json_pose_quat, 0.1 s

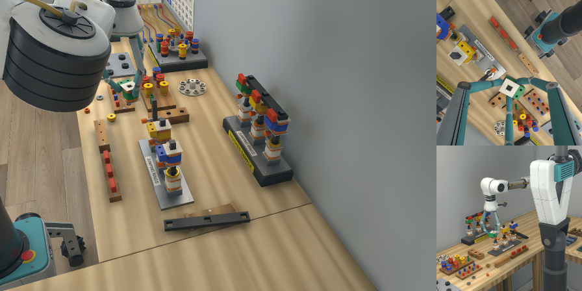R 458 -93 168, 0 0 -100, -23 97 0, 35, tips 0 -23 199, 22 13 199, -21 12 199. Base. Camera 285 -829 630, 39 65 -65, 89 -45 8
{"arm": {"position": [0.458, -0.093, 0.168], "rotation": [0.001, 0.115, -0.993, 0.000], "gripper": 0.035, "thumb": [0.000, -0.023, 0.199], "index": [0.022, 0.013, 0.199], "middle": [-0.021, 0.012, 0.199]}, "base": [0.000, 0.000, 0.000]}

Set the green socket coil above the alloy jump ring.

{"arm": {"position": [0.462, -0.099, 0.181], "rotation": [0.003, 0.218, -0.976, 0.001], "gripper": 0.020, "thumb": [0.000, -0.020, 0.198], "index": [0.014, 0.010, 0.197], "middle": [-0.013, 0.009, 0.197]}}
